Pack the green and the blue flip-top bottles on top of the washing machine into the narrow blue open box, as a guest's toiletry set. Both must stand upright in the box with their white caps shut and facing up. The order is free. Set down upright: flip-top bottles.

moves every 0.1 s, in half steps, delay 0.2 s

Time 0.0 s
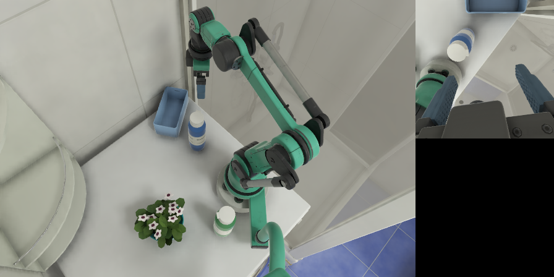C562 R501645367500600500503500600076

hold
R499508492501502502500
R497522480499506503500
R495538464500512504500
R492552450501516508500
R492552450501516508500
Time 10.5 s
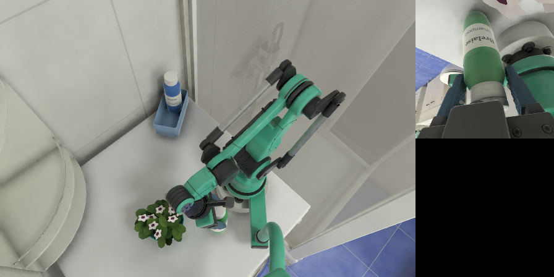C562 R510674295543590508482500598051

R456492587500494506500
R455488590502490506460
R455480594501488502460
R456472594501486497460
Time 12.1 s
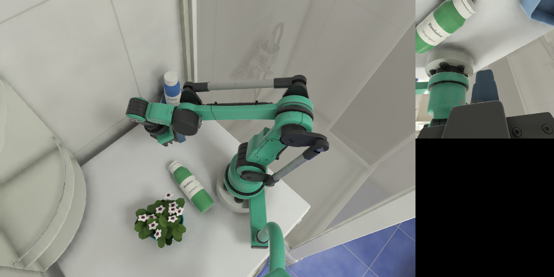C562 R489666337539591513481495598013

R492526484505536509533
R494526485507538508500
R496526484507536506500
R496526484506536504500
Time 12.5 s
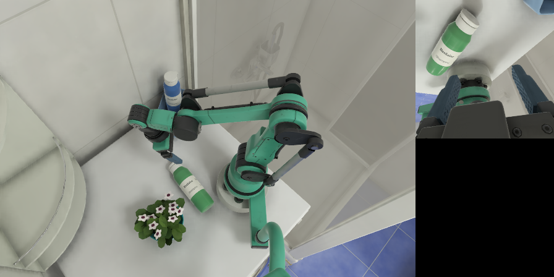C562 R487672334536593507509489599068

R496524484504538505500
R498524484505538507500
R498524484506536504500
R500524483505538502500
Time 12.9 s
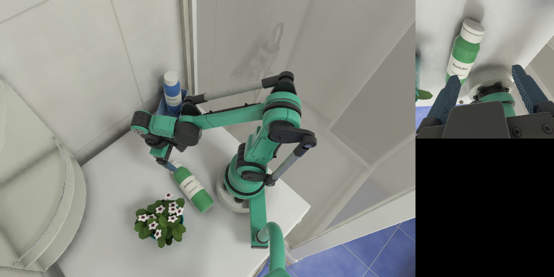C562 R486678331534594501536486592068

R500522483503538503500
R500520483505538502500
R500522483505538502500
R502520484503538501500
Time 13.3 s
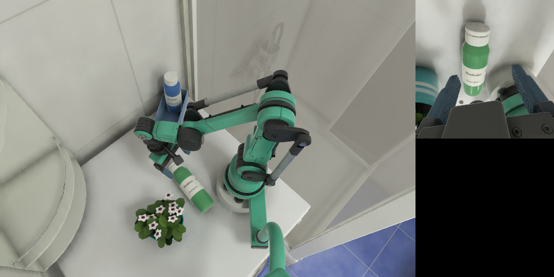C562 R486683327531595495561484578068

R502518484502534499500
R500512489502522499500
R500504496
hold
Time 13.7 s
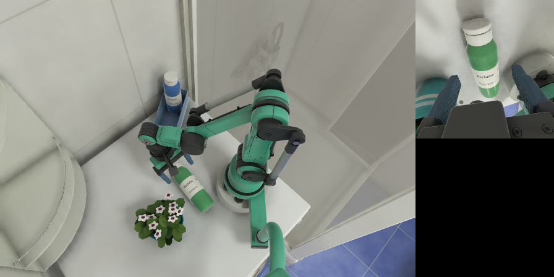C562 R486686324529595490577482561068

hold
R505518502500500500500
R508538503500502500500
R508548503
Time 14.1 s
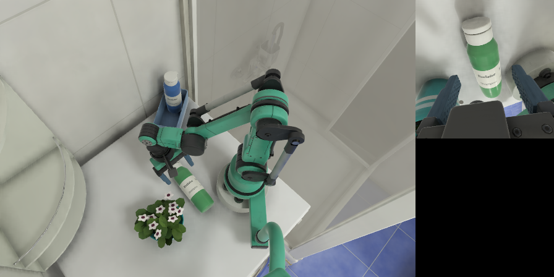C562 R487688324529595490578483560068

R506548504500502500500
R506536504
R503524503500500500460
R503520501500500500460
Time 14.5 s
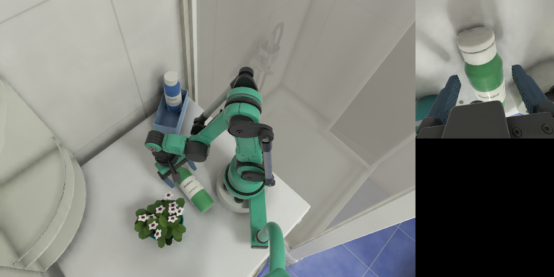C562 R489698325529595489579483559068

R503518501500500500460
hold
R501502502500500500460
R500500500500500500460
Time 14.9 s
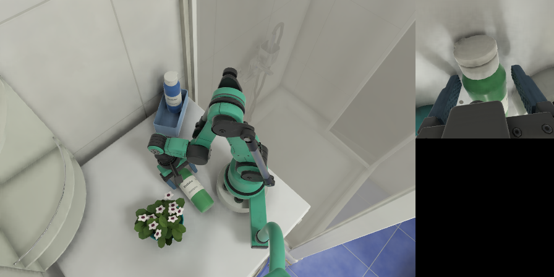C562 R489701325529595489579483559049

R500500500500500500490
R500500500500500500490
R500500500500500500490
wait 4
R499480503
R497460508504502500500
R496456517516508498500
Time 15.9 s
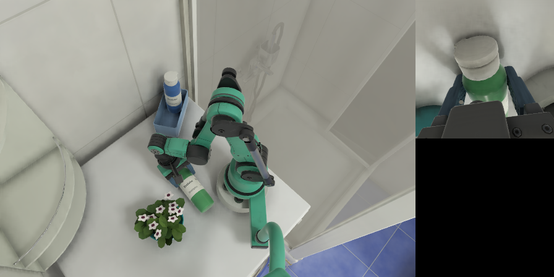C562 R489700325529595489579483559049

R495460526526514496500
R493462533531516497500
R492464535531516497500
R490464536533516498500
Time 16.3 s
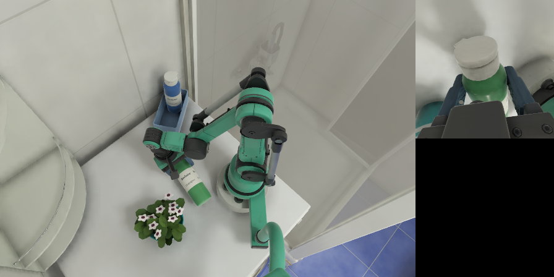C562 R488691330530595503583472549049

R491464533533516498500
R492464535534514500500
R492464535532514501500
R491464533532516501500
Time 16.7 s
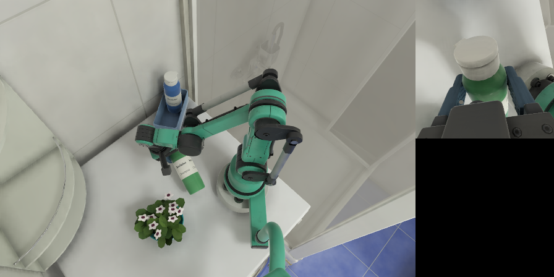C562 R486684337533592520587462532049

R491466533533514502500
R492468535533512502500
R490466536533514502500
R489468534532514505500
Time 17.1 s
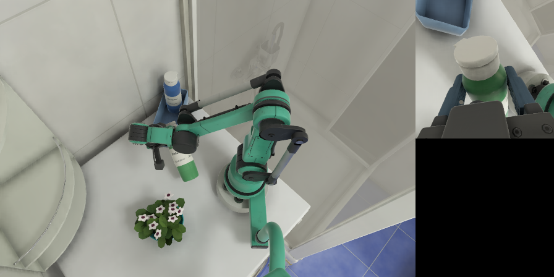C562 R484675346535584542590458510049

R491468533533512507500
R492468535534512506500
R491470533534512506500
R491470533534510506500
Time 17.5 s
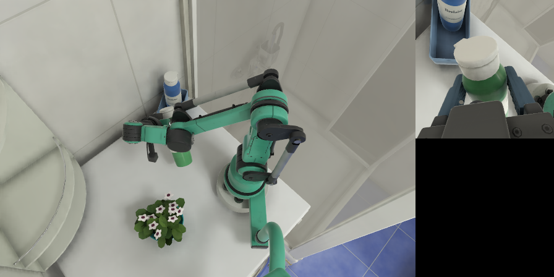C562 R482669353537573558592461491049

R491470533533508509500
R489470534533508509500
R491470533533508509500
R491470533534508511500
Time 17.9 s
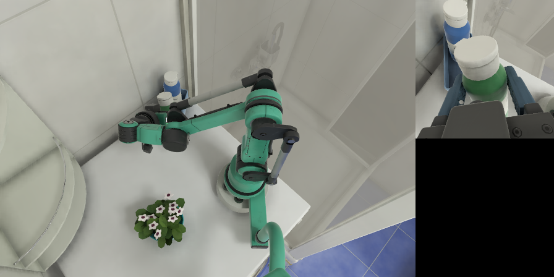C562 R480662361537559572593471475049

R491470531534508511500
R491470531534506511500
R491472531534504511500
R492478529531504509500
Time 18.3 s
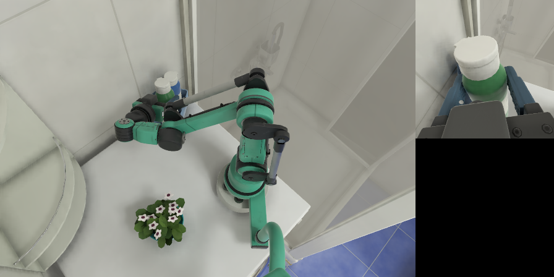C562 R478656368538541583593487464049

R492488524529504508500
R496508517519502506500
R498526507
R499522503
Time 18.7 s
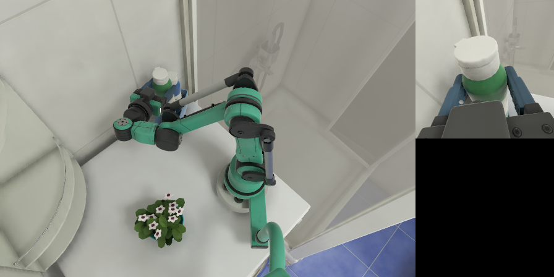C562 R477653373538526589592499461049

hold
hold
hold
R502516499
R502536499
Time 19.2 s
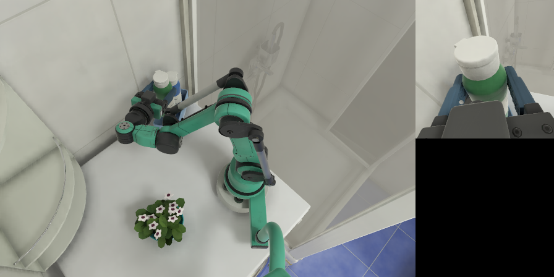C562 R477657374538526589592500461049

R500548500
R500552500
R500550500
R500546500
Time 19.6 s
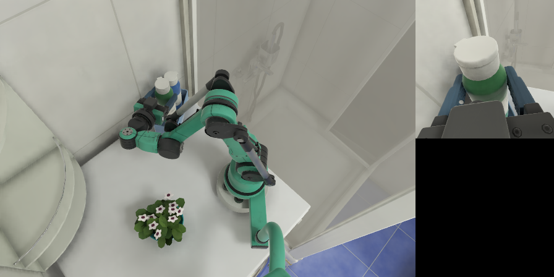C562 R477666374538526589592500461049

R500534500
R499522498
R499516498
R500514500500500500527
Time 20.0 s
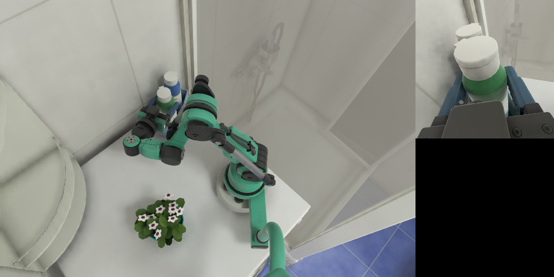C562 R477674374538526589592500461049

hold
hold
hold
hold
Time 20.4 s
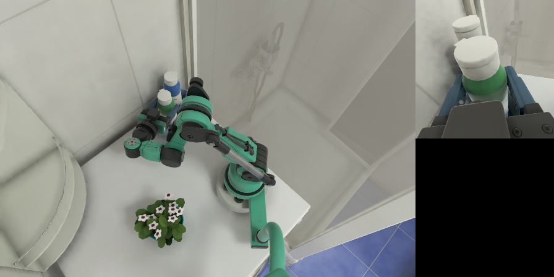C562 R477676374538526589592500461051

hold
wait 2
R497484493
R494466485
R490446478500496500500
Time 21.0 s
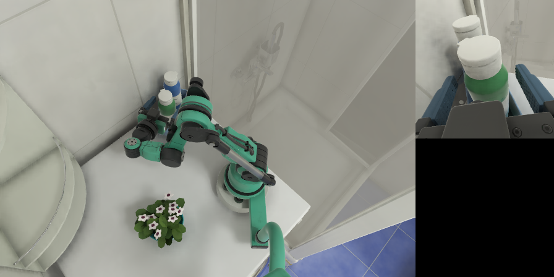C562 R477676374538526589592500461076

R487432473500492500500
R484424470500486500500
R485426472500484500500
R486438475500486500500
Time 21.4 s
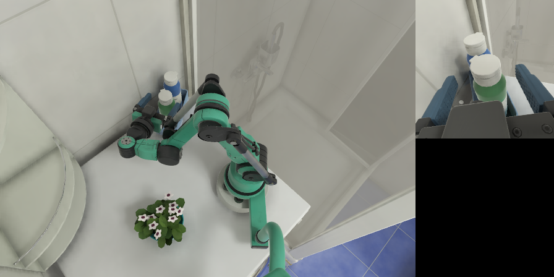C562 R475665369535526590593500464076

R490458485502488499500
R495478491
hold
hold
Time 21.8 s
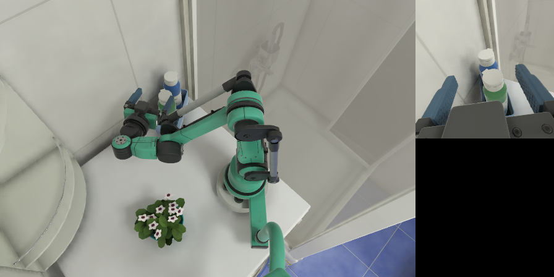C562 R472651364525526593597500474076

hold
hold
hold
hold
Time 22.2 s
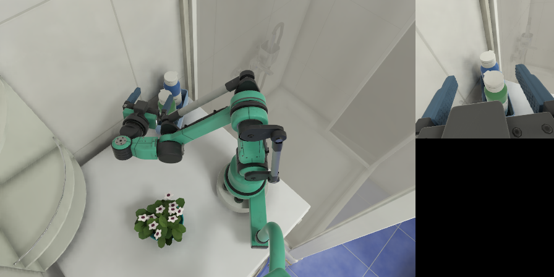C562 R472651363525526593597500474076

hold
hold
hold
hold
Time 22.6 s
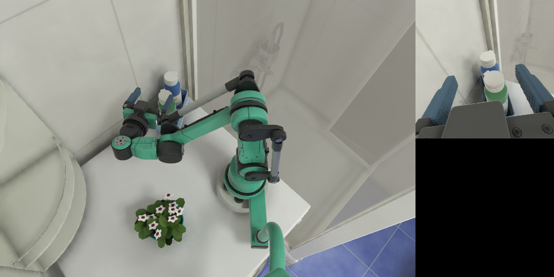C562 R472651364525526593597500474076

done
